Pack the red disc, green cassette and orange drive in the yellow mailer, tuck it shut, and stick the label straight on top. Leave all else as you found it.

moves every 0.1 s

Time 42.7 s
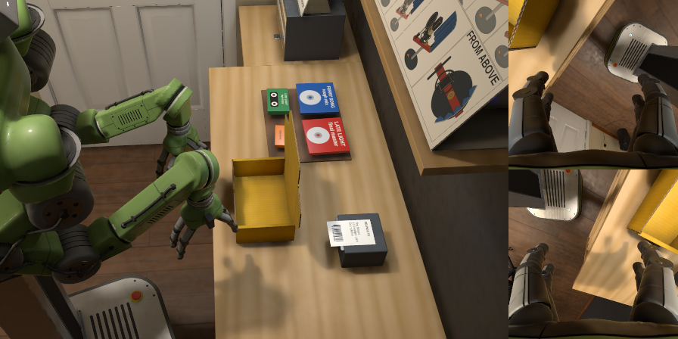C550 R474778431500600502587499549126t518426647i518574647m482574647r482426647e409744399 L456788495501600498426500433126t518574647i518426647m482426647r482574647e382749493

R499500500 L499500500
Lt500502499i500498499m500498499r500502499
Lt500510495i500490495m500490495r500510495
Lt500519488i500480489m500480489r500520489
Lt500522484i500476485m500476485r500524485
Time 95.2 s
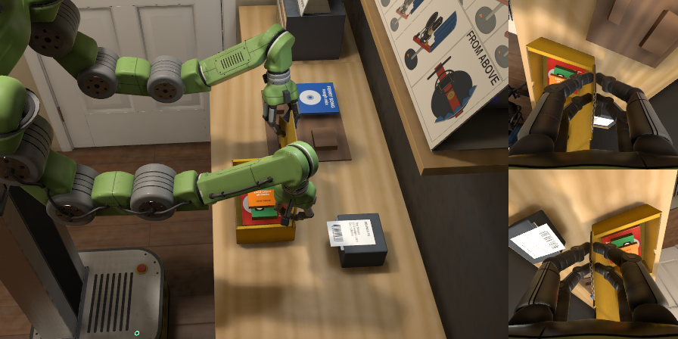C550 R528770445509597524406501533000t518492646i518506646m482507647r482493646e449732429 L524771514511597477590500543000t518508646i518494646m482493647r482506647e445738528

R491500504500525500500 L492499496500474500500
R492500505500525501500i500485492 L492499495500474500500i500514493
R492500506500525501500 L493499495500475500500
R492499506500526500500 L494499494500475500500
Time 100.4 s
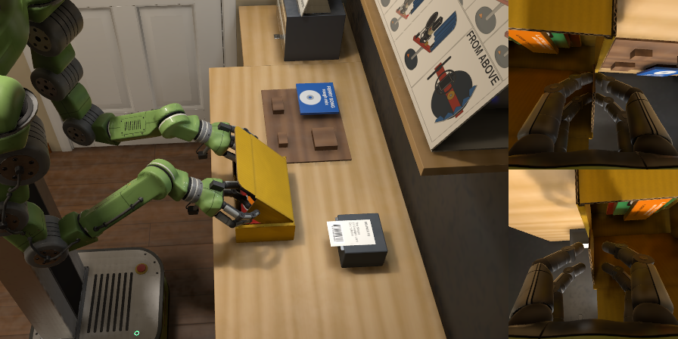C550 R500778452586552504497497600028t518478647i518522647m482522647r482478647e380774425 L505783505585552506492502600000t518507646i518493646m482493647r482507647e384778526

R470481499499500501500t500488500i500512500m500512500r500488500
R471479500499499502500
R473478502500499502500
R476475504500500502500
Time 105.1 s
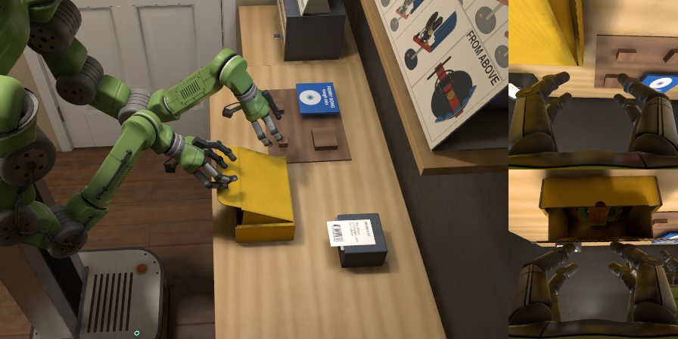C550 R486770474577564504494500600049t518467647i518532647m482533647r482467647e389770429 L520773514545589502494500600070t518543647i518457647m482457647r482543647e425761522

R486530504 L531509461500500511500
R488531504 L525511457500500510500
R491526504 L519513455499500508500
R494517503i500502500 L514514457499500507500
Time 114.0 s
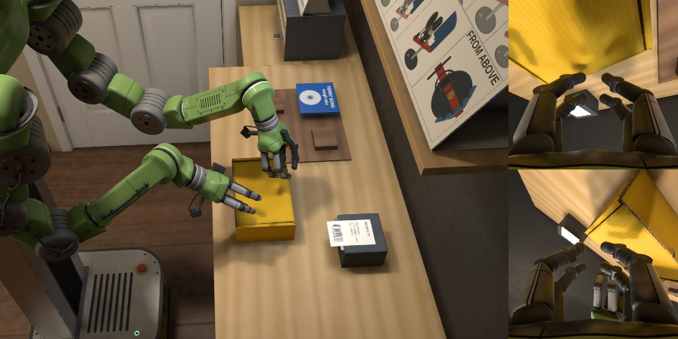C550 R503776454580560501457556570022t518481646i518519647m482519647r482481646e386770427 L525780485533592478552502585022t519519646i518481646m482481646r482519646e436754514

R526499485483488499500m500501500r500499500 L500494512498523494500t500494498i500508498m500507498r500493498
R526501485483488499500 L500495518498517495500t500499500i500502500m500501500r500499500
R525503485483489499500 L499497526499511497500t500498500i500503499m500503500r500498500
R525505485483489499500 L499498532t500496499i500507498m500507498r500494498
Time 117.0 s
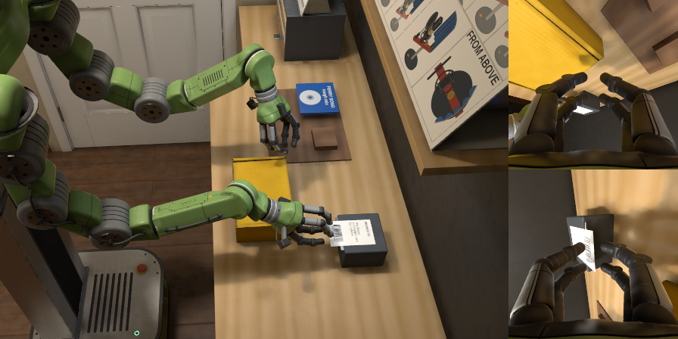C550 R549792443586551498449586501022t518481646i518519647m482519647r482481647e419768433 L525778505532589468570500571018t519517647i518483647m482484647r482517647e435755526

R512504502
R508501501500500499500
R504499500
hold
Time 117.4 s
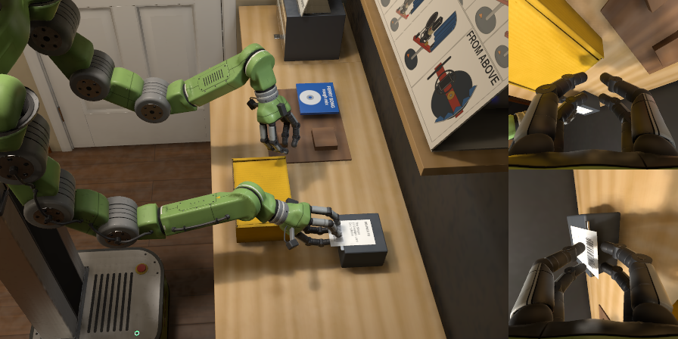C550 R553793444587550498450587501022t518481646i518519647m482519647r482481647e422767433 L526778505532589468570500571018t519517647i518483647m482484647r482517647e435755526

hold
Rt500502501i500496500m500497500r500503500
Rt500504501i500494500m500494500r500505500
Rt500505500i500494499r500505500
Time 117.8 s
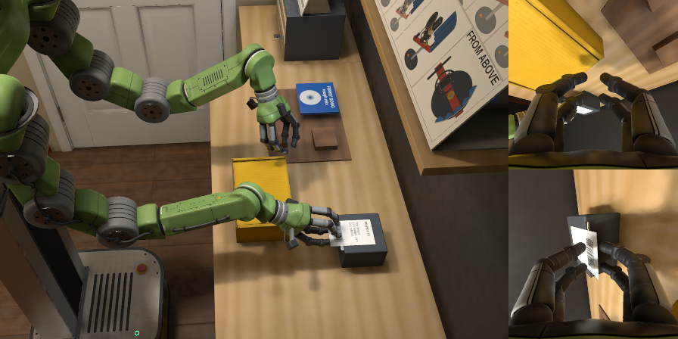C550 R553793444587550498450587501017t518483647i518516647m482517647r482483647e422767433 L525778505532589468570500571018t519517647i518483647m482484647r482517647e435755526

Rt500506500i500494500m500494500r500505500
Rt500506500i500494500m500494500r500505500
Rt500505500i500495500m500494500r500505500
Rt500506500i500494500m500494500r500505500
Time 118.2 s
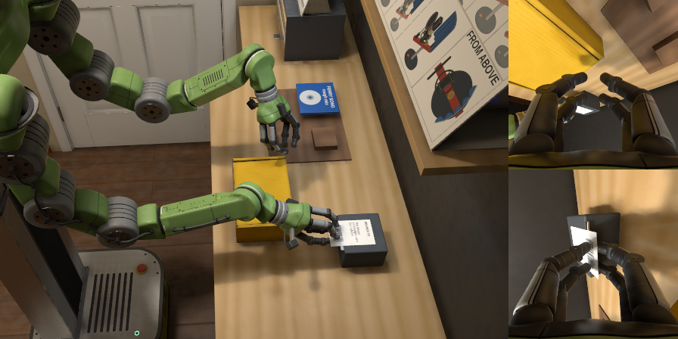C550 R553793444587550498450587501003t518490647i518509647m482510647r482489647e422767433 L525778505532589468570500571018t519517647i518483647m482484647r482517647e435755526

Rt500506500i500495500m500494500r500505500
Rt500501500i500498500r500505500
Rt500504498i500494497m500495497r500504498
Rt500508496i500487494m500488494r500510495
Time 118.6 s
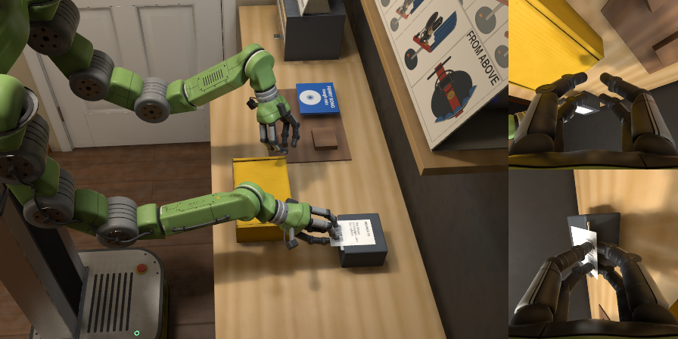C550 R553793444587550498450587501000t518492647i518507648m482507648r482492647e422767433 L525778505532589468570500571018t519517647i518483647m482484647r482517647e435755526

Rt500513494i500482491m500483491r500515492
Rt500513493i500483491r500516492
hold
Rt500512494
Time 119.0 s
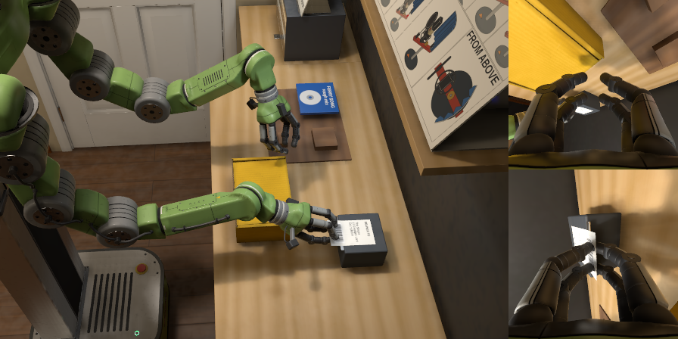C550 R553793444587549498451587501000t518493646i518505647m482505647r482493646e423767433 L525778505532589468570500571018t519517647i518483647m482484647r482517647e435755526

hold
hold
R499497500500500501500
R499492500
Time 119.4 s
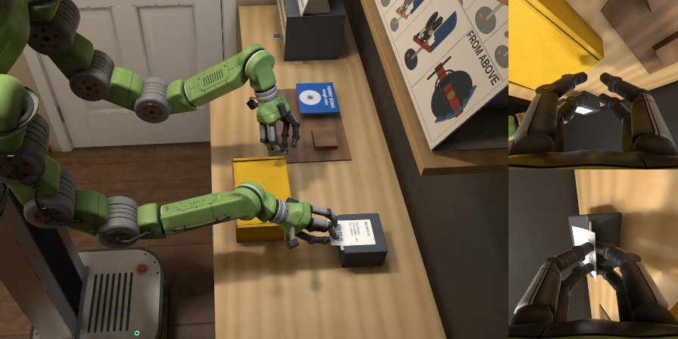C550 R553793444587550498450587501000t518493646i518505646m482505647r482493646e423766433 L525778505532589468570500571018t519517647i518483647m482484647r482517647e435755526

R500483500500500501500
R500474500500500501500
R498468500500500501500
R493466501500500501500
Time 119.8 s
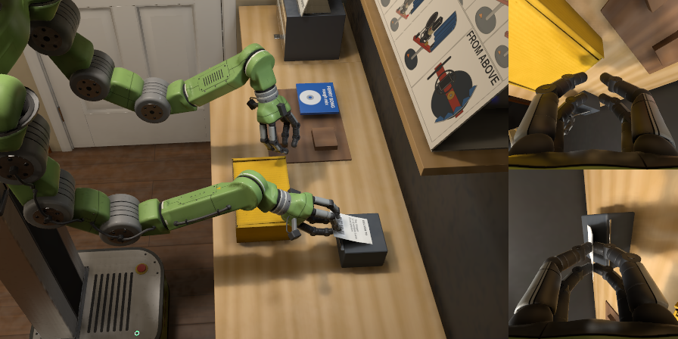C550 R553782444586551498449586501000t518493646i518505646m482504646r482493646e424764434 L525778505532589468570500571018t519517647i518483647m482484647r482517647e435755526

R485469504500500502500
R476473509500500502500i500486493m500486493
R468481517500500502500
R462489525500500502500
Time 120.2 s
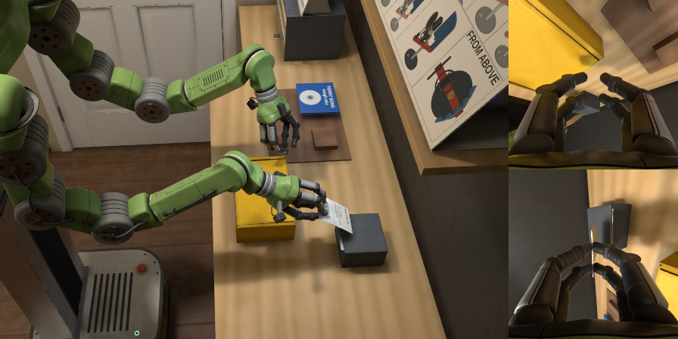C550 R542772449584554498446584501000t518494646i518505646m482504646r482493646e419764435 L525778505532589468570500571018t519517647i518483647m482484647r482517647e435755526

R458494530500499502500
R458496532
R459498531
R460501530
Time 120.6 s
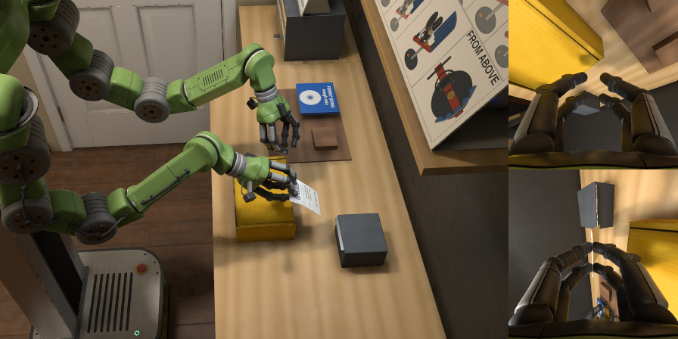C550 R525771463584555499445584500000t518494646i518505646m482504646r482493646e408767436 L525778505532589468570500571018t519517647i518483647m482484647r482517647e435755526

R462504529500500499500
R464506527500499497500
R466507526500499497500
R468506524500500497500
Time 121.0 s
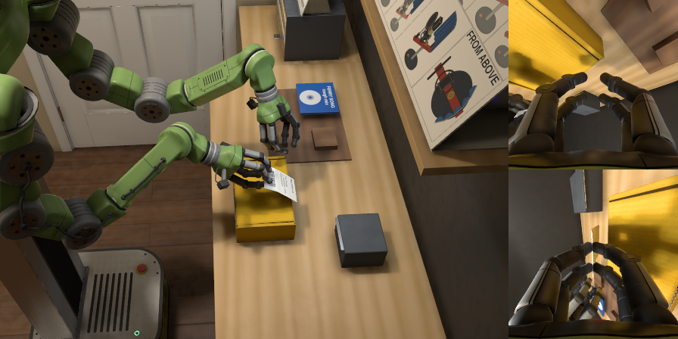C550 R510773474586552499448586500000t518494646i518505646m482504646r482493646e398769434 L525778505532589468570500571018t519517647i518483647m482484647r482517647e435755526

R475504518
R484503512500500498500
R492501506
hold
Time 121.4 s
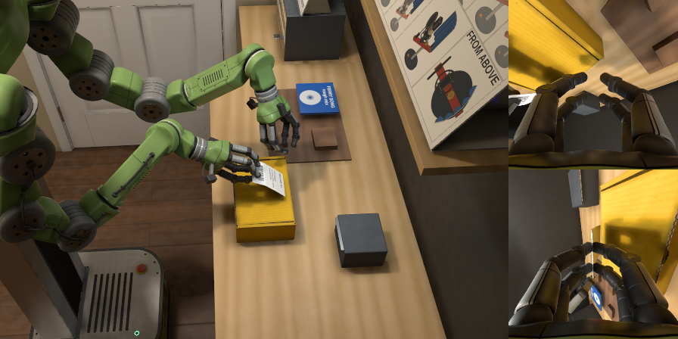C550 R504774479587550499450587500000t518494646i518505646m482504646r482493646e394770433 L525778505532589468570500571018t519517647i518483647m482484647r482517647e435755526

hold
R499505499 L498500489
R498512499 L497500477
R496517499 L497501465
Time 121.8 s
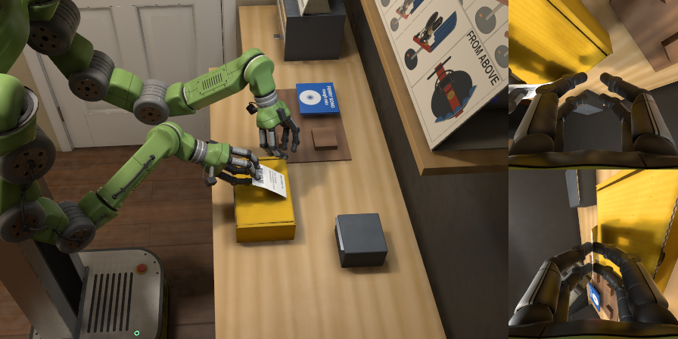C550 R504778479587550499450587500000t518494646i518505646m482504646r482493646e393770433 L525778499532589468570500571018t519517647i518483647m482484647r482517647e435755524

R494519499 L496502458
R492518499 L496503458
R491517499 L496505464
R493511500 L497510477
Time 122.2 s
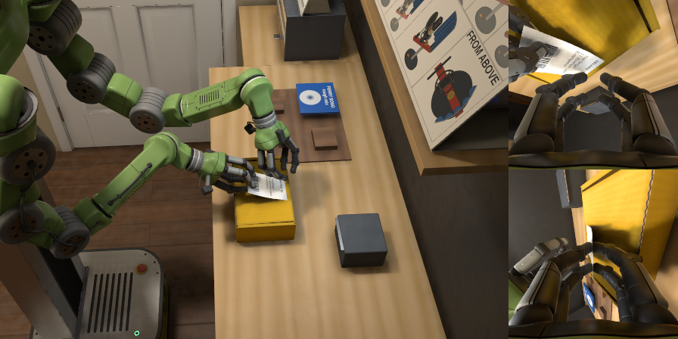C550 R501785478587550499450587500000t518494646i518505646m482504646r482493646e390772430 L524780482532589468570500571018t519517647i518483647m482483647r482517647e434756517

R495506500 L498514489
R497502501 L498518497
L498519499
L499517500
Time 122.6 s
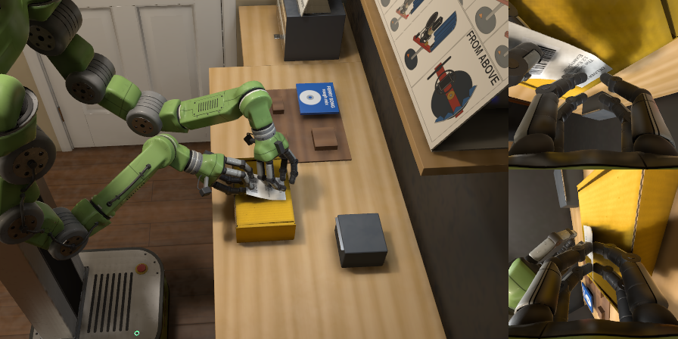C550 R500787479587550499450587500000t518493646i518505646m482504646r482493646e389772429 L523788480532589468570500571018t518517647i518483647m482483647r482517647e432758516

L499514500
Ri500487494r500516492 L498513500
L498515500
Lt500502501
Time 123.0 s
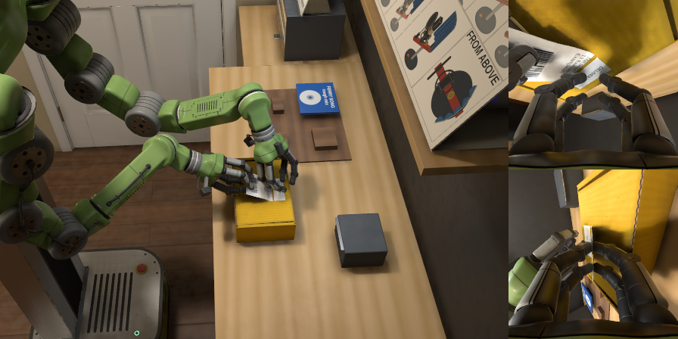C550 R500787479587550499450587500000t518493646i518505646m482505646r482493646e390772430 L524789480533589468570499571017t518515646i518482646m482483647r482517647e432759516

L498515500
Lt500503502
Lt500504502
R500500500
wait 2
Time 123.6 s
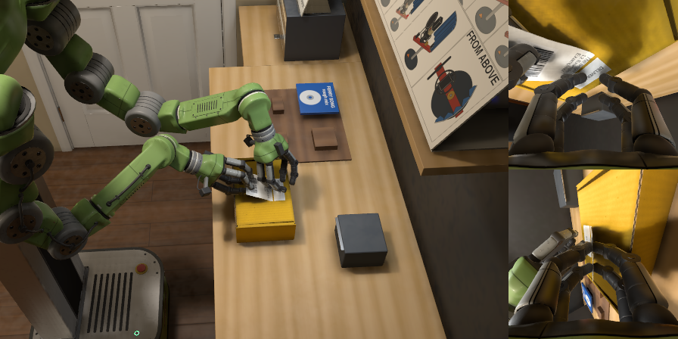C550 R500787479587550499450587500000t518493646i518505646m482505646r482493646e390772430 L524789480533589468570499571017t518516646i518483646m482483647r482517647e432758516

Lt501505503
R501500500 Li500501502
hold
hold
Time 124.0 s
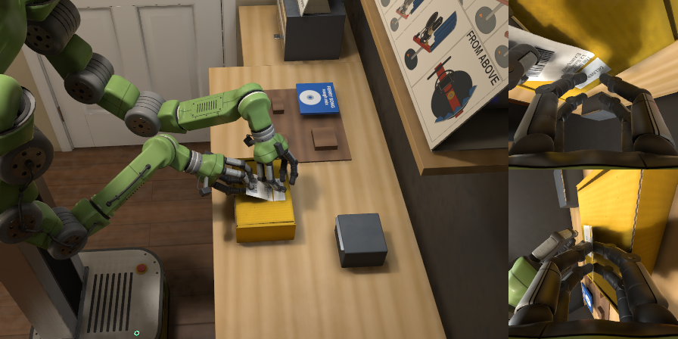C550 R500787479587550499450587500000t518494646i518505646m482505646r482493646e390772430 L523789480533589468570499571017t518516646i518484647m482483647r482517647e432758516

Rt500511494i500488494m500486493r500515492 Lt501505502
Ri500489494m500488493r500514492
Rt500504497i500495498m500495497r500506497 Lt501505503i500499501
Rt500498500i500502500m500501500r500498500 L499516501t501506503
Rt500497500i500503500m500502500r500497500
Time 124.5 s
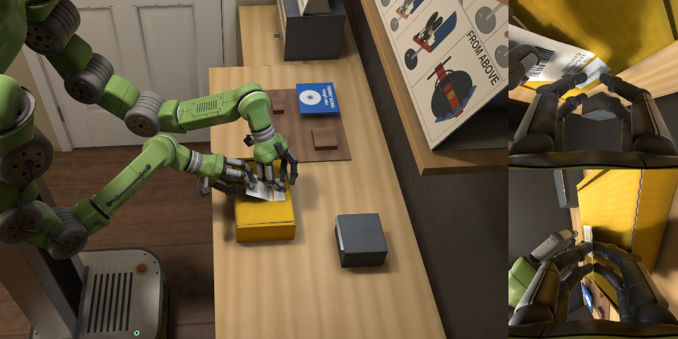C550 R500787479587550499450587500000t518492646i518506646m482505646r482493646e390772430 L523788480533589468570499571017t518516647i518483647m482483647r482517647e432758516

Rt500497500i500503500m500503500r500497500
Rt500497500i500503500m500503500r500497500
R501501500t500497500i500503500m500504500r500496500
Rt500494500i500508500m500509500r500493500 Lt501507502
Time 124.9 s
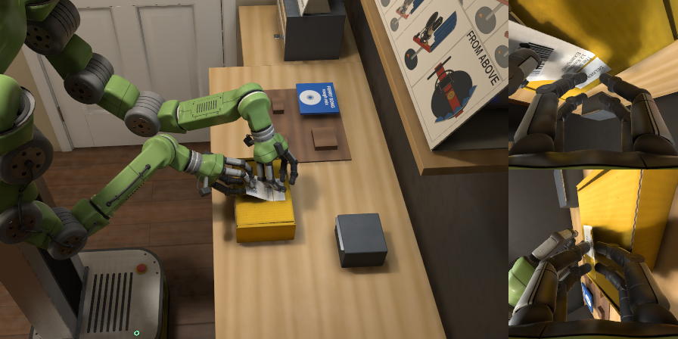C550 R500787479587549499451587500004t518489646i518509646m482509646r482489646e390772430 L523788480534589469570499571017t518516647i518483647m482483647r482517647e432758516

Rm500510500 Li500499501
Rm500508500 Lt501508502
Rr500499501
R498500500
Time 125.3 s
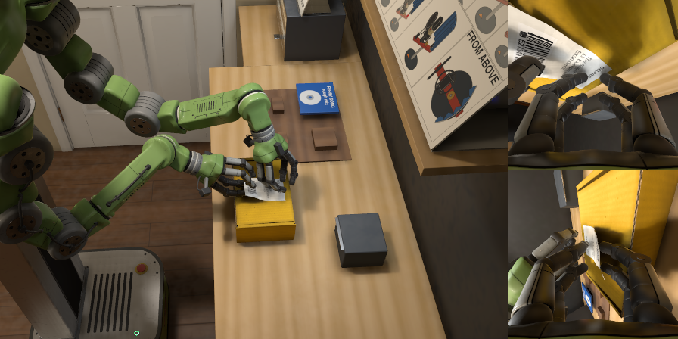C550 R500787479587549499451587500017t518484646i518516646m482519647r482483646e390772430 L523789480533589468570499571017t518517646i518484646m482483647r482517647e432758516

R494499499m500500499 L499515501t501507503i500498501
R489498499m500499499
R485499500t500498501i500502501m500500499r500499500
R479499501501499502500t500494500i500507500m500505498r500493499 Lt501509504i500498502
